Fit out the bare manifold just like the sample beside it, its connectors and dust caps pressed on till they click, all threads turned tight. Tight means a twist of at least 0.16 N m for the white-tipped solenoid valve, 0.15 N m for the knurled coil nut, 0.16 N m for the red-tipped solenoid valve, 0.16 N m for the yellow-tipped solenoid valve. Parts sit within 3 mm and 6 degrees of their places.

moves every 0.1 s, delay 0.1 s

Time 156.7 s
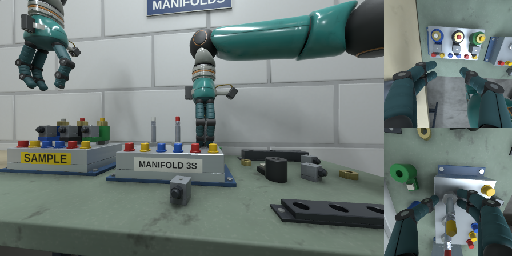C500 R508506327500600500511500401034t500474646i512525646m488525646e575458295 L410470325500600500600500491044t500532646i512470647m488470647e376442266 E506500

R499500499500455500500e500501500
R499500499500466500500t500506500i500495500m500495500
R500500500500482500500t500505500i500495500m500501500
Rt500505500i500495500
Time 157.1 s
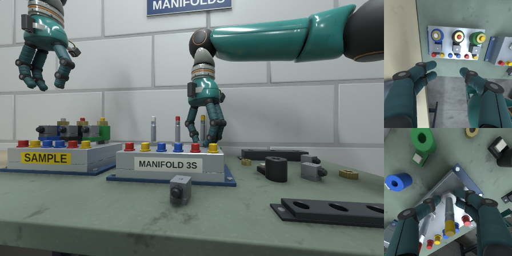C500 R508506326500600500573500432024t500479646i512520647m488521647e574459295 L410470325500600500600500491044t500532646i512470647m488470647e376442266 E506500

Rt500501500i500495500
R500501500500505500500t500504498i500497499m500496499
R500501500500518500500t500510496i500494497m500491498
R500501500500532500500t500515494i500490496m500488497
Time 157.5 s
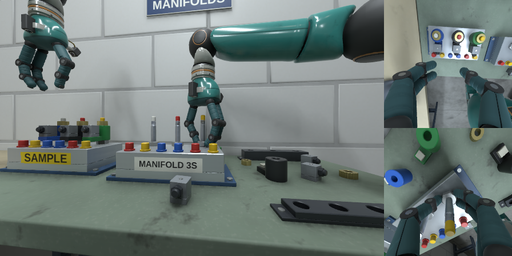C500 R508506327500600500573500431022t500481646i512518647m488522646e574459295 L410470325500600500600500491044t500532646i512470647m488470647e376442266 E506500

R501500500500545500500e502496499
R501500500500553500500m500489497
R501500500499556500500
R501500500499557500500e501495499
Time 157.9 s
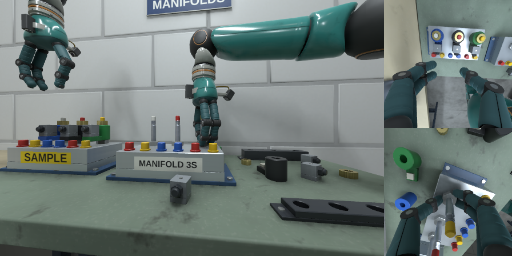C500 R509506327500600500508500400019t500483645i512517646m488520646e575458295 L410470325500600500600500491044t500532646i512470647m488470647e376442266 E506500

R500500500500557500500
R500500500500557500500
R500500500500557500500e500493499
R500500501500556500500
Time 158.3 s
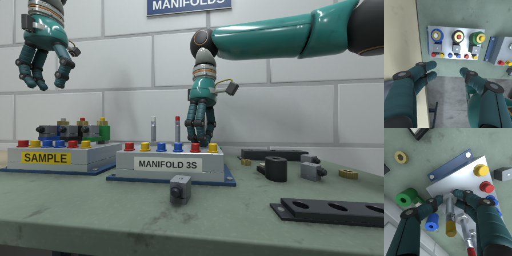C500 R509506326500600500430500429019t500483645i512517646m488520646e575455295 L410470325500600500600500491044t500532646i512470647m488470647e376442266 E506500

R500500501500556500500
R500500501499557500500
R500500501499557500500e500495499
R500500501500557500500
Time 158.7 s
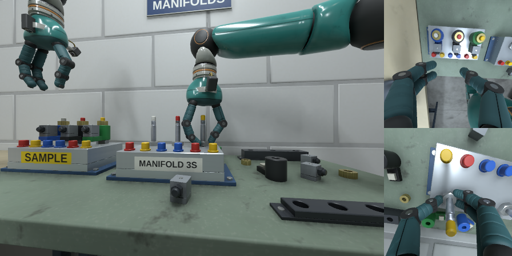C500 R509506326500600500400500495019t500483645i512517646m488520646e575454294 L410470325500600500600500491044t500532646i512470647m488470647e376442266 E506500

R500500501500557500500e500493499
R500500501500558500500
R500500501500558500500
R500500501499557500500e498491498
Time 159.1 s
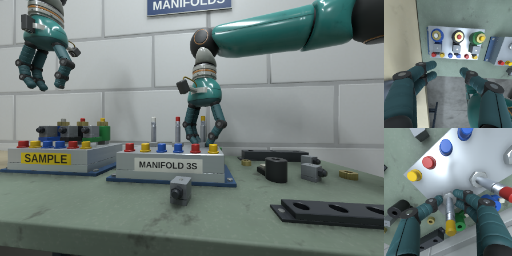C500 R508506325500600500439500579019t500483645i512517646m488520646e575452294 L410470325500600500600500491044t500532646i512470647m488470647e376442266 E506500

R501500502499557500500
R501500501500557500500
R501500501500557500500
R501500501499557500500e498491498
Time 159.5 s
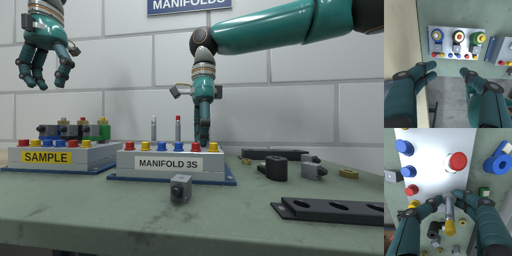C500 R508505325500600501520499598019t500483645i512517646m488520646e575448293 L410470325500600500600500491044t500532646i512470647m488470647e377442266 E506500

R501500501499557500500
R501500501499555500500t500508497i500494498m500493498
R501500501499547500500t500502500i500499500m500498500
R501500500500534500500t500499500i500501500m500501500
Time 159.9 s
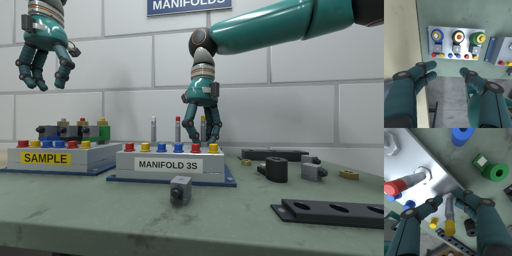C500 R508506326500600500580500560019t500482645i512517646m488520646e574446292 L410470325500600500600500491044t500532646i512470647m488470647e376442266 E506500

R501500500500518500500t500498500i500503500m500503500
Rt500497500i500504500m500504500
Rt500495500i500506500m500505500
Rt500494499i500506500
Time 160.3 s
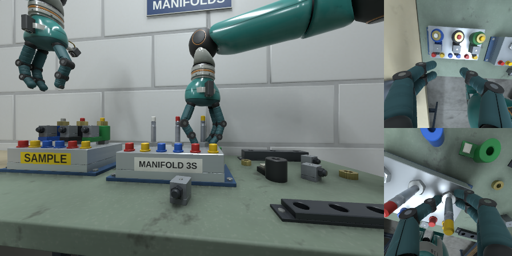C500 R508506326500600500595500531024t500479646i512520646m488523646e574445292 L410470325500600500600500491044t500532646i512470647m488470647e376442266 E506500

Rm500504500
R500500500500493500500t500498500
R500500500500480500500i500502500e500500500
R500500499500465500500i500501500
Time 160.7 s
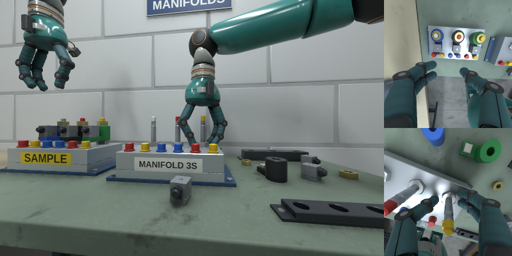C500 R508506326500600500594500535035t500474645i512525646m488527646e574445292 L410470325500600500600500491044t500532646i512470647m488470647e376442266 E506500

R500500499501453500500
R501501499501446500500i500499500m500498500e503506501
R502500500500444500500
R501500500500443500500m500500501
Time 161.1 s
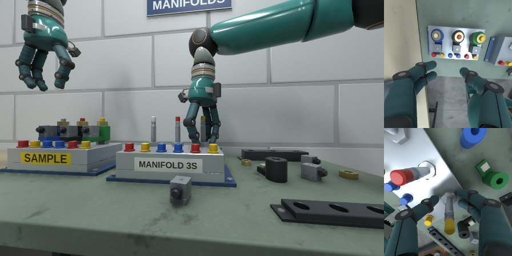C500 R508506326500600500543500590035t500474645i512525646m488527646e575447293 L410470325500600500600500491044t500532646i512470647m488470647e376442266 E506500

R501500500500443500500t500504499i500498500m500498500e503507501
R501500500500443500500t500501500i500500501m500499500
R501500501500444500500t500499500m500499500
R501501501500444500500i500501500e501506501
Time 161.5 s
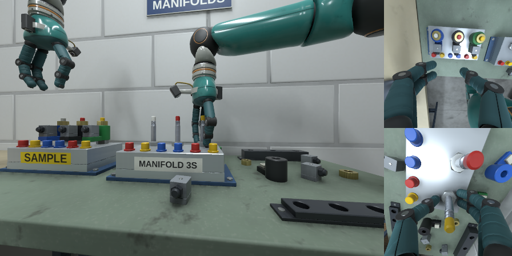C500 R509506326500600500470500595032t500476645i512524647m488525647e575450293 L410470325500600500600500491044t500532646i512470647m488470647e376442266 E506500

R501501501501443500500
R500500500501443500500
R500500500500443500500e500505501
R500500501500444500500
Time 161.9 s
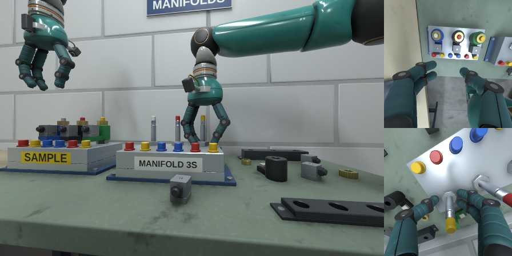C500 R509505326500600500405500530034t500474645i512525647m488525647e576453294 L410470325500600500600500491044t500532646i512470647m488470647e376442266 E506500

R500500502500444500500
R500501501500443500500e499504501
R499500501501443500500
R499500501501444500500
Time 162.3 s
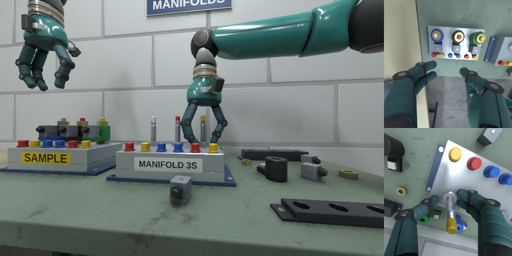C500 R509506326500600500415500448034t500474645i512525647m488525647e575456295 L410470325500600500600500491044t500532646i512470647m488470647e376442266 E506500

R499501501500444500500e499505501
R499500501500443500500
R499500500501443500500e498502501
R499500500501443500500
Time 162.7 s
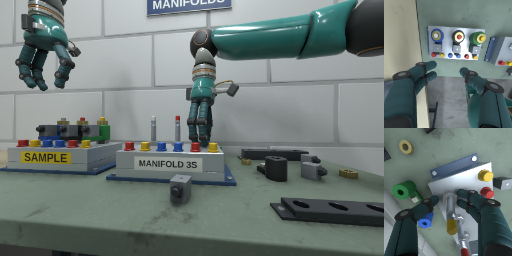C500 R508505327500600500483500401034t500474645i512525647m488525647e575457295 L410470325500600500600500491044t500532646i512470647m488470647e376441266 E506500

R499500500500443500500
R499501499500448500500t500504500i500495500m500495500e498502501
R499500499500456500500
R500500500500469500500t500504500m500495500
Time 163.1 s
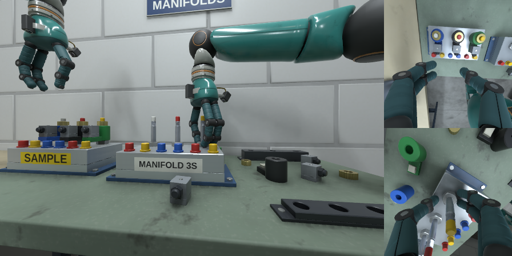C500 R508506327500600500559500420030t500476645i512523647m488523647e574459295 L410470325500600500600500491044t500532646i512470647m488470647e376442266 E506500

R500500500500485500500t500504500i500495500m500501500
Rt500504500i500495500m500501500
Rt500504500i500495500
R500500500500508501500t500504500i500501500
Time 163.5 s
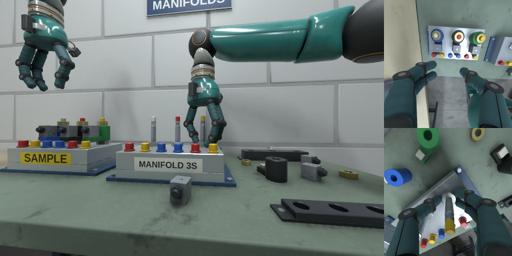C500 R508506326501600500575499434024t500480645i512519647m488522647e574459295 L410470325500600500600500491044t500532646i512470647m488470647e376442266 E506500

R500501501500522501500t500508497i500493497m500493498
R500501501500536500500t500517492i500485494m500485495
R501500500500549499500t500525487i500478491m500478492e501495499
R501500500500556500500
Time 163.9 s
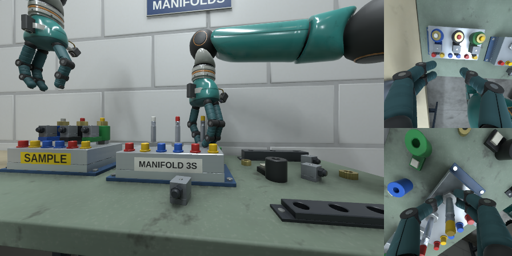C500 R508506327500600500551500414019t500483645i512518646m488521646e574459295 L410470325500600500600500491044t500532646i512470647m488470647e376442266 E506500

R500500500500558500500m500478492
R500499500500558500500e500494499
R500499500500558500500
R500499500500558500500
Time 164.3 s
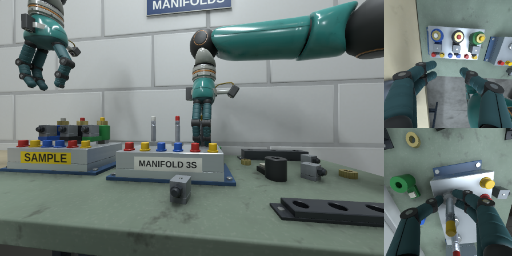C500 R509506326501600500458500409017t500484644i512516646m488520646e575457295 L410470325500600500600500491044t500532646i512470647m488470647e376442266 E506500

R500499501500559500500e500493499
R500499501500559500500
R500499501500559500500
R500499501500558500500e500494499
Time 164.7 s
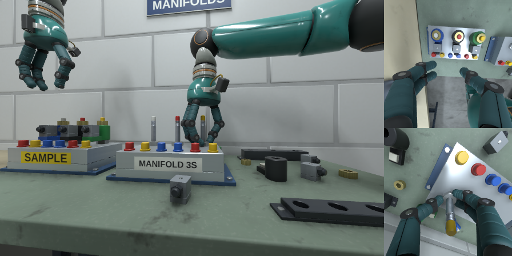C500 R509506326500600500407500464017t500483644i512516646m488520646e575455295 L410470325500600500600500491044t500532646i512470647m488470647e376442266 E506500

R500499501500558500500
R500499502500555500500
R501499502500549499500e499494500
R501499502500541499500
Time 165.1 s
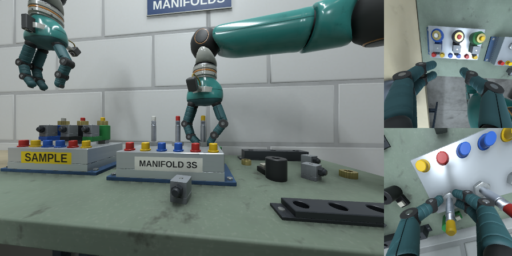C500 R509506325500600500416500554017t500483644i512516646m488520646e576452294 L410470325500600500600500491044t500532646i512470647m488470647e376442266 E506500

R501499502500533500500
R502499502500528500500e499495499
R502499502499525500500
R502499502499519500500
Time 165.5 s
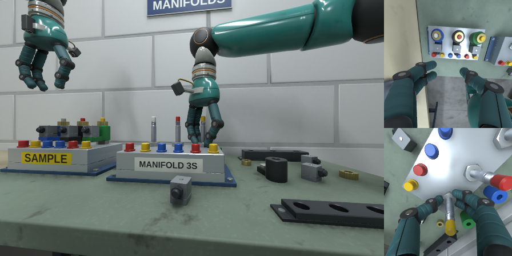C500 R508506325500600500450500586017t500483644i512515646m488520646e575451294 L410470325500600500600500491044t500532646i512470647m488470647e376442266 E506500

R502499502500510500500
hold
hold
Rt500520491i500486495m500483494
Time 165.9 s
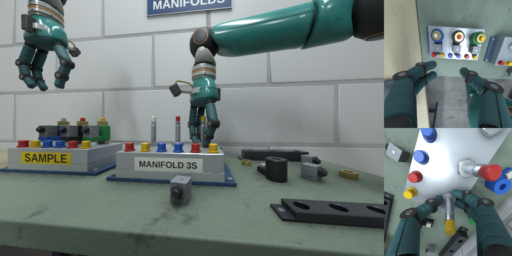C500 R508506325499600500461500592019t500482645i512516646m488521646e575451294 L410470325500600500600500491044t500532646i512470647m488470647e376442266 E506500

Rt500508497i500494498m500493498
Rt500499500i500501500m500501500
Rt500498500i500502500m500502500
R503500501t500497500i500503500m500503500
Rt500497500i500504500m500504500
Rt500493500i500509500m500506500
Ri500510500m500504500
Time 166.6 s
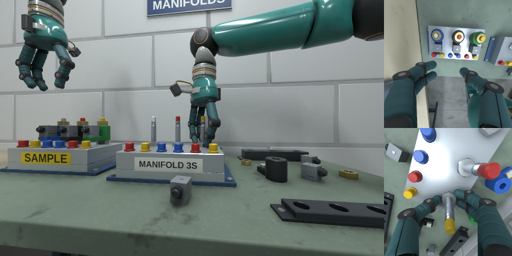C500 R508506325500600500462500592029t500477645i512522647m488525646e576451293 L410470325500600500600500491044t500532646i512470647m488470647e376442266 E506500

Ri500509499m500501500
Rt500498500i500503500
R500499500
R500493500i500498500
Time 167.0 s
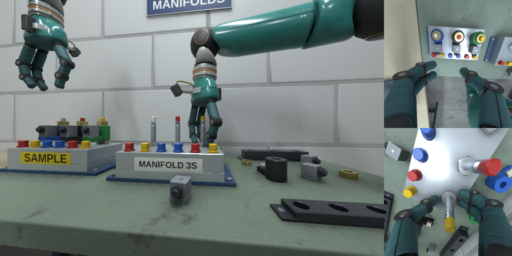C500 R509506326500600500462500592038t500473645i512529646m488527646e576451293 L410470325500600500600500491044t500532646i512470647m488470647e376442266 E506500

R500485500
R500473500i500499500
R501463499500501500500t500495500i500503500m500504500e494480496
R506461497500506499500t500494500i500505500m500506500e501477492
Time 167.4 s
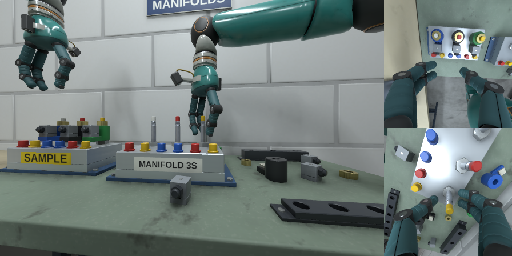C500 R509497326500600500462500592037t500472645i512527646m488527646e575448293 L410470325500600500600500491044t500532646i512470647m488470647e376442266 E506500

R515465494500512500500e509480491
R527481489500523500500e524488489
R539499484499533500500e539495485
R546512482499538500500e547500481
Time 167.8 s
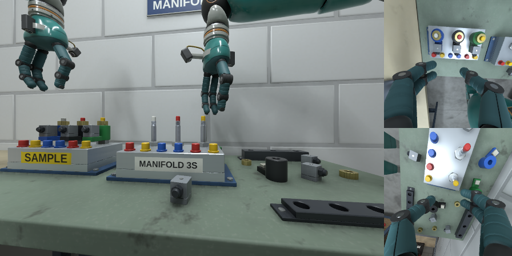C500 R520486321500600500494500600048t500467645i512532646m488532646e585439287 L410470325500600500600500491044t500532646i512470647m488470647e376442266 E506500

R548520481499541500500e548503478
R546522481499540500500
R542522483499537500500
R529527489500526500500
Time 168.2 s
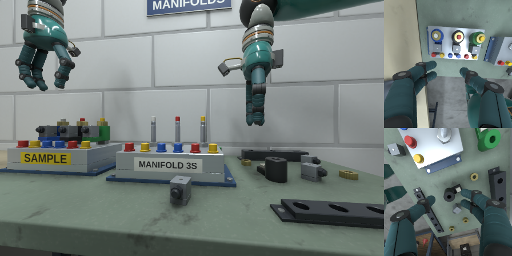C500 R540495313500600500551500586048t500467645i512532646m488532646e605442277 L410470325500600500600500491044t500532646i512470647m488470647e376442266 E506500

R515532494500514499500
R506528498500506499500
R502519500
R500510500
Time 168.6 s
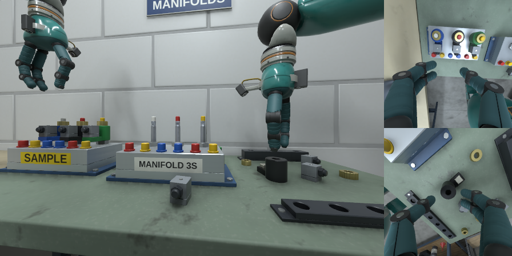C500 R544507311500600500562500578048t500467645i512532646m488532646e609446275 L410470325500600500600500491044t500532646i512470647m488470647e376442266 E506500

hold
hold
R500500500
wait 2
R499508501
R499515501t500503500i500496500m500496500
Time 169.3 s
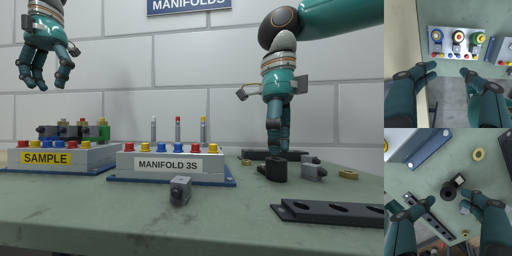C500 R544508311500600500562499579048t500467645i512532646m488532646e609447275 L410470325500600500600500491044t500532646i512470647m488470647e376442266 E506500

R500518500499499500500t500504500e500505502
R500516500t500504500i500496500m500495500
R500509500t500504500i500496500m500495500
R500503500t500504500i500496500m500496500
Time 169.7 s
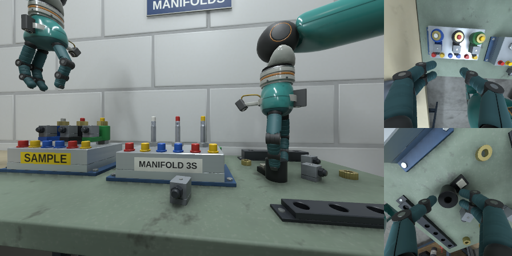C500 R544515311500600499561500579040t500470645i512528646m488528646e609449276 L410470325500600500600500491044t500532646i512470647m488470647e376442266 E506500

Rt500504500i500496500m500496500
Rt500504500i500496500m500496500
Rt500499500i500496500m500496500
Ri500496500m500501500
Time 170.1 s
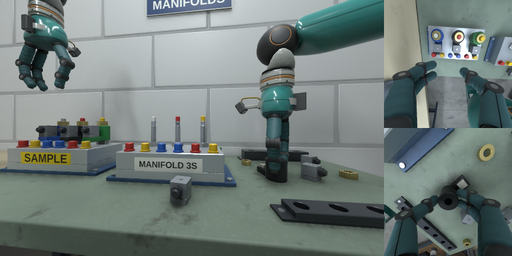C500 R544515311500600500561500579033t500473645i512523646m488524647e609449276 L410470325500600500600500491044t500532646i512470647m488470647e376442266 E506500

Rt500504499i500499499m500498499
Rt500512497i500495498m500493498
Rt500514497i500492498m500491498
R500499500t500511497i500491498m500491498
R500494500t500511497i500490498m500490498
R500489500i500490497m500490497
